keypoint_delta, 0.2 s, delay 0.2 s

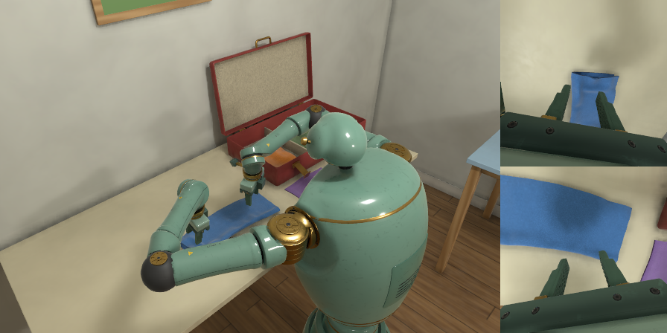R -30 912 1101, -4 98 19, 44 -16 89, 51. L -224 897 895, -14 98 15, -63 -20 75, 44. Base. Camera 1037, -2 57 82, 100 4 0

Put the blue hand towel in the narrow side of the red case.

R451489513490498480524508477 L476479502507507490514498482 B500500500
